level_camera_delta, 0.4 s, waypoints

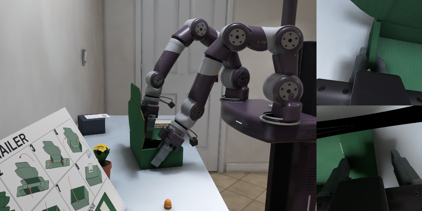R -46 348 1181, -15 99 -7, -28 3 96, 81. L -5 386 959, -57 81 -15, -25 1 97, 13. Base. Camera 413, 0 19 98, 100 -1 0

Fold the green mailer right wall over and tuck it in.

R488518498487501530499 L499504500499500501490 B500500500
